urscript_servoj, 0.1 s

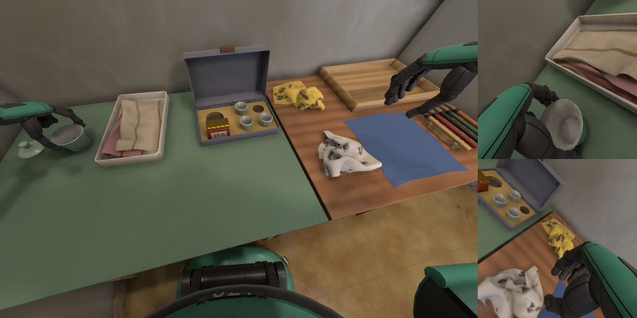R joints 112 103 -80 124 99 -69 0, 433 -372 208, 0 0 -100, 93 37 0, 30, tips 15 24 124, 21 69 126, 4 70 125, -13 70 121, -28 72 109. L joints 98 91 -94 95 99 -43 -16, 527 479 54, 2 -1 -100, -96 26 -2, 77, tips 15 -3 124, 24 -95 125, 6 -95 125, -10 -40 61, -21 -40 55. Torso joints 159. Base. Head -4 44. Camera 180 -6 424, 53 -5 -84, -7 -100 2
servoj([1.9581, 1.8055, -1.3969, 2.1627, 1.7192, -1.2054, -0.0026]) # right
rq_move(175) # right
set_thumb([0.015, 0.024, 0.124]) # right
set_index([0.021, 0.069, 0.126]) # right
set_middle([0.004, 0.070, 0.125]) # right
set_ring([-0.013, 0.070, 0.121]) # right
set_little([-0.028, 0.072, 0.109]) # right
servoj([1.7099, 1.5851, -1.6399, 1.6510, 1.7363, -0.7584, -0.2863]) # left
rq_move(51) # left
set_thumb([0.015, -0.003, 0.124]) # left
set_index([0.024, -0.095, 0.125]) # left
set_middle([0.006, -0.095, 0.125]) # left
set_ring([-0.010, -0.040, 0.061]) # left
set_little([-0.021, -0.040, 0.055]) # left
set_torso([0.159])
set_base([0.000, 0.000, 0.0000])
set_head([-0.0687, 0.7685])

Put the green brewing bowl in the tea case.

rq_move(174) # right
set_little([-0.027, 0.072, 0.109]) # right
servoj([1.7161, 1.5880, -1.6304, 1.6542, 1.7341, -0.7736, -0.2821]) # left
rq_move(90) # left
set_thumb([0.016, -0.016, 0.125]) # left
set_index([0.023, -0.087, 0.126]) # left
set_middle([0.006, -0.089, 0.125]) # left
set_ring([-0.010, -0.040, 0.058]) # left
set_little([-0.021, -0.040, 0.053]) # left
set_base([0.000, 0.000, 0.0001])
set_head([-0.0661, 0.7675])
